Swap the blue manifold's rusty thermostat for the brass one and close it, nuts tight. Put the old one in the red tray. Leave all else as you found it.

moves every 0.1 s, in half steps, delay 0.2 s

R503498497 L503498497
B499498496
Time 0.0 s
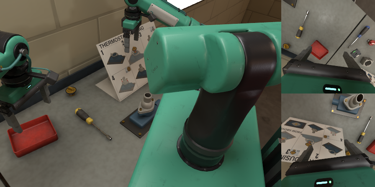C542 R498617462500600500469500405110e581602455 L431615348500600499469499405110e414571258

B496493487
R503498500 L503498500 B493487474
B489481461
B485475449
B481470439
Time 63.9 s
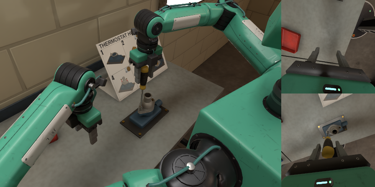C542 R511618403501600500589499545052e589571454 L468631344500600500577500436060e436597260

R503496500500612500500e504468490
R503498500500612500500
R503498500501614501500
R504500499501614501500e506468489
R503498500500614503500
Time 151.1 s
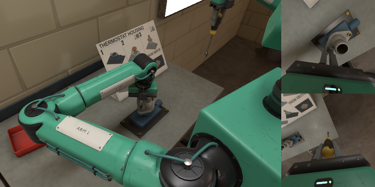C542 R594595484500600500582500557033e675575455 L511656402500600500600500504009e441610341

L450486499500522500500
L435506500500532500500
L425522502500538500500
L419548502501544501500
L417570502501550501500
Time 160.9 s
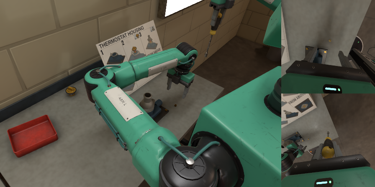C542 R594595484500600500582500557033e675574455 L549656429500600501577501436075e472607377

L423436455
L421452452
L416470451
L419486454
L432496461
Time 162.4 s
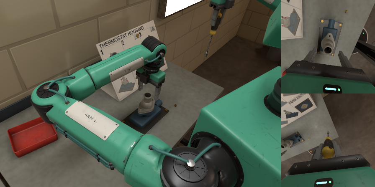C542 R594595484500600500582500557033e675574455 L517649411500600500577500436075e447605351

L500552497
L500546497
L500528497
hold
hold
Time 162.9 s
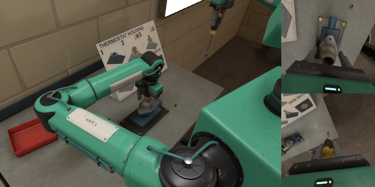C542 R594595484500600500582500557033e675574455 L517662411500600500577500436075e447612351

L500498497500500500460
L500498497500500500460
L500498497500500500460
L500498497501500499490
L500498497500500500490
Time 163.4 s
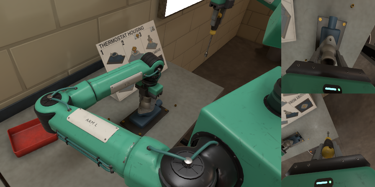C542 R594595484500600500582500557033e675574455 L517662411500600500577500436052e447612351

L500498497500500500490
hold
hold
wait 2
L499470496
L497442494
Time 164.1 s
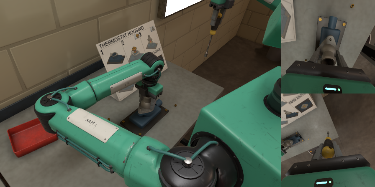C542 R594595484500600500582500557033e675574455 L517662411500600500577500436052e447612350

L491438489
L480452477
L460472455
L442484434
L426494418
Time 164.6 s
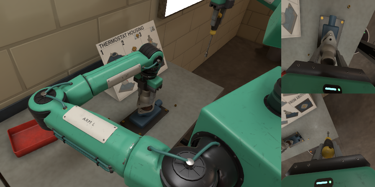C542 R594595484500600500582500557033e675574455 L513650406500600500577500436052e444606346

L421502410
L421516410
L421530413
L422544414
L425552417
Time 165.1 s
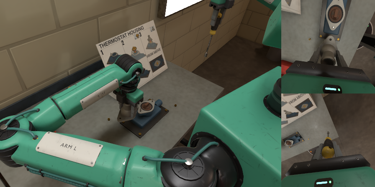C542 R594595484500600500582500557033e675574455 L493653384500600500577500436052e432608315

L426556415e494506367
L429556418500500503500e502498376
L429554421
L435550427
L450544442
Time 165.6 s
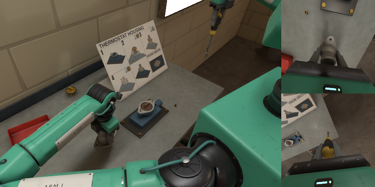C542 R593595484500600500582500557033e675574455 L474668362500600500576500436052e432609280

L467538462
L484536482
L496536493
L500522497
hold
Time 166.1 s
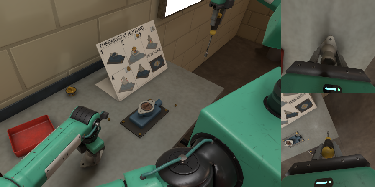C542 R593595484500600500582500557033e675574455 L466679353500600500576500436052e435610267

L501498499
hold
hold
hold
L501498501
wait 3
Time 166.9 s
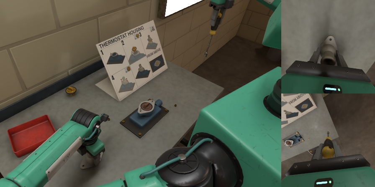C542 R593595484500600500582500557033e675574455 L466681354500600500577500436052e434610268

L501500499500500500524
hold
hold
hold
L501492499
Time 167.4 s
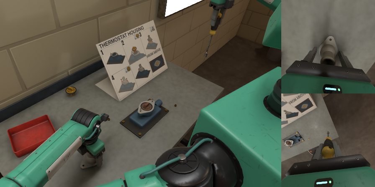C542 R593595484500600500582500557033e675574455 L466681354500600500577500436076e434610268

L501460499
L501428499
L504416501
L510422507
L523438520
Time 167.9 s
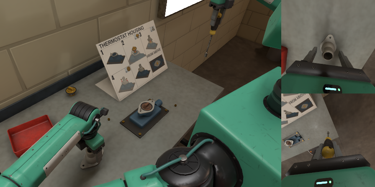C542 R593595484500600500582500557033e675574455 L466669354500600500577500436076e434607267

L534454534500500500460e486494559
L551468556500500500460e481496591
L568476573500500500460
L578482583500500500475
L582482587
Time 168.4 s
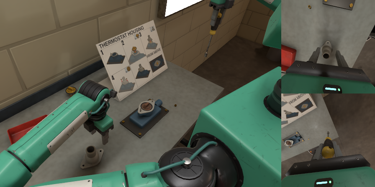C542 R593595484500600500582500557033e675574455 L477657366499600500577500436036e431606286

L584482586
L584480586501500499500
L582480587e532492636
L582480587
L581482586
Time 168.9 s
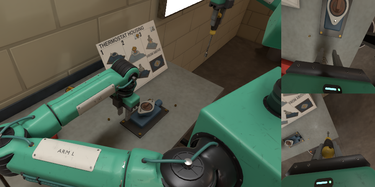C542 R593595484500600500582500557033e675574455 L498653390500600500577500436030e434607324

L579482582
L565484568
L548488551
L526494525501500499500
hold
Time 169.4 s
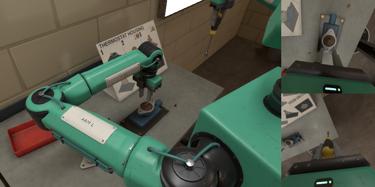C542 R594595484500600500582500557033e675574455 L516649410499600500577500436030e447605351

hold
L497498497
L499502499
L499522499
L499544496
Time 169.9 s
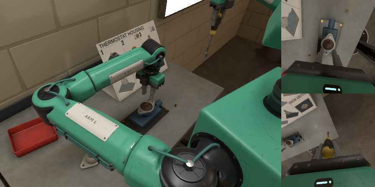C542 R594595484500600500582500557033e675574455 L517649411500600500577500436030e447605352

L497550494
L499544496
L500540497
L500536497
L500522497
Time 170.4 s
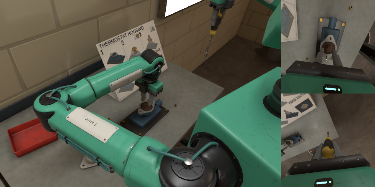C542 R594595484500600500582500557033e675574455 L517661411500600500577500436030e447612351

hold
L499498499
L499498499500500500470
hold
L500498497
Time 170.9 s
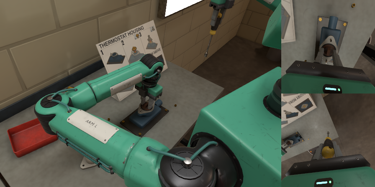C542 R594595484500600500582500557033e675574455 L517664411500600500577500436029e447613350

hold
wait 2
L497460497
L499422496
L499412496
L497430494
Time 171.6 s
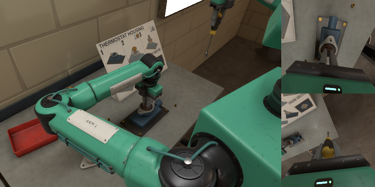C542 R593595484500600500582500557033e675574455 L517658411500600500577500436009e447609351

L480448492
L459464485
L429480475
L404492466
L390502461
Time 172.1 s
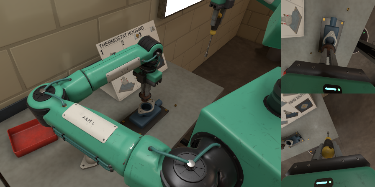C542 R594595484500600500582500557033e675574455 L511644409500600500577500436009e443603344

L382508459
L384510461
L382512459e471498404
L382514459
L382514459
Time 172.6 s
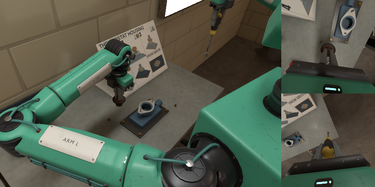C542 R594595484500600500582500557033e675575455 L482645399501600500577500436009e433604319

L382514459
L384514461
L384514461
L384514461
L385514459
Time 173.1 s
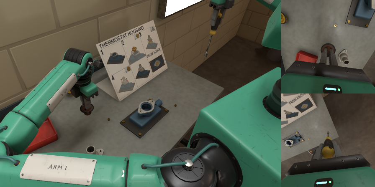C542 R593595484500600500582500557033e675575455 L451650389501600500577499436009e430605297

L384514461e501496459
L385514462500500503500e501494470
L384514461
R501498499 L390514461
L398512464
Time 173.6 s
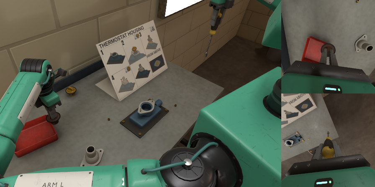C542 R593595484500600500582500557033e675575455 L420654379501600500577500436009e430605286

L426512475
L458512486
L486506494
L499500499
hold
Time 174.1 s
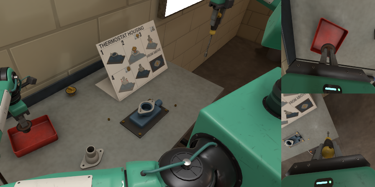C542 R593595484500600500582500557033e675575455 L399658372500600500577500436009e431605284

hold
hold
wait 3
L514510511
L524528521
L520548520
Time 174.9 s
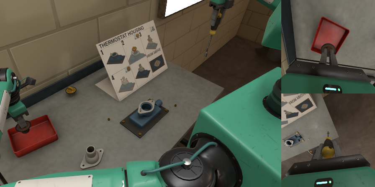C542 R593594484500600500582500557033e675575455 L400659373500600500577500436009e431606285

L510558510
L503554500
L500540497
L501522499
hold
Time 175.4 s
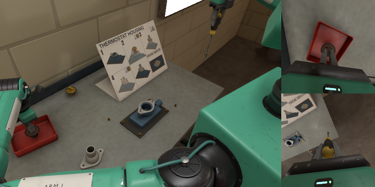C542 R593595484500600500582500557033e675575455 L403672376500600500577500436009e431610287

hold
hold
L501496499500500500521
hold
L501498499
hold
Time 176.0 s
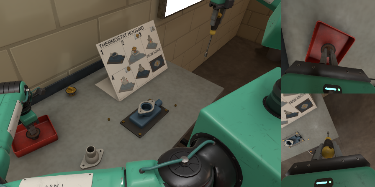C542 R593595484500600500582500557033e675575455 L403673376500600500577500436026e431611287

L501494499
L501470499
L503446500
L506446511500508500500
L510464527500518500500e497488531
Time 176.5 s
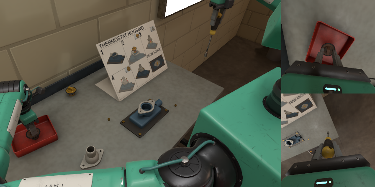C542 R593595484500600500582500557033e675575455 L403670376500600500577500436030e431609287

L519482555500534500500e497492557
L526488582500550500500
L534492605499562501500
L539488614500568503500
L541490620501572501500
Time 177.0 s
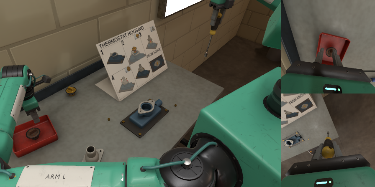C542 R593595484500600500582500557033e675574455 L407663390501600500555500416030e431607303

L539490620501572501500
L537490619501572501500
L537490616501570501500
L534490605500564500500
L529490585501554501500
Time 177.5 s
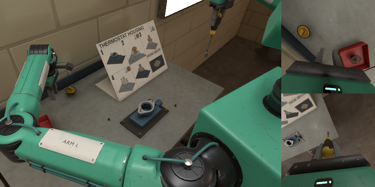C542 R593595484500600500582500557033e675574455 L416661422500600500492500400030e438606334

L516494547501530501500
L506498514501510501500
hold
hold
L500498497500500500500
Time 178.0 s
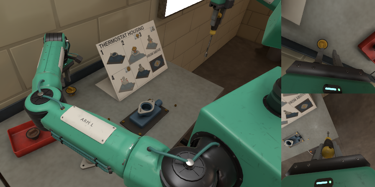C542 R594595484500600500582500557033e675574455 L421659438500600500461500408030e444605347

hold
L501510507500502500500
L506534523500504500500
L510548530500504500500
L509546525500504500500
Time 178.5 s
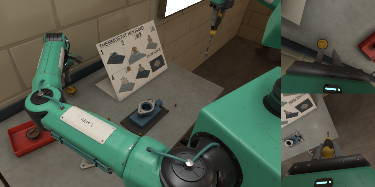C542 R594595484500600500582500557033e675574455 L421661439500600500460500408030e446606350

L504540516
L503542503
L500534497
hold
L500500497
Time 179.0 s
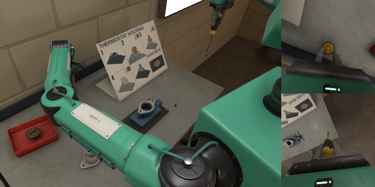C542 R594595484500600500582500557033e675574455 L423674444500600500458500409030e451612355

hold
L501498496500500500470
hold
hold
hold
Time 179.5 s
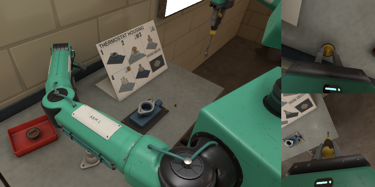C542 R594595484500600500582500557033e675574455 L423675444500600500458500409010e451612355

hold
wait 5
L500498494
hold
hold
hold
